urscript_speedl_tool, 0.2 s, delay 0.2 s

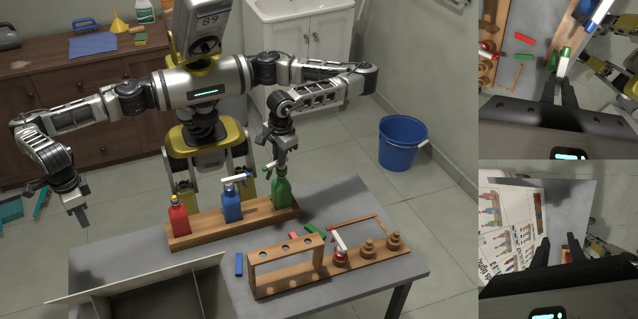R -462 819 714, 1 100 0, -52 0 86, 34. L 68 861 945, -2 100 1, -55 -2 84, 13. Base. Camera 1101, -4 67 74, 100 6 0

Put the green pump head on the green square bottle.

speedl(in_tool([0.000, 0.000, 0.000, 0.00, 0.00, 0.00]), a=5) # right
rq_move(176) # right
speedl(in_tool([0.000, 0.000, 0.019, 0.00, 0.00, 0.00]), a=5) # left
rq_move(236) # left
set_base([0.000, 0.000, 0.00])
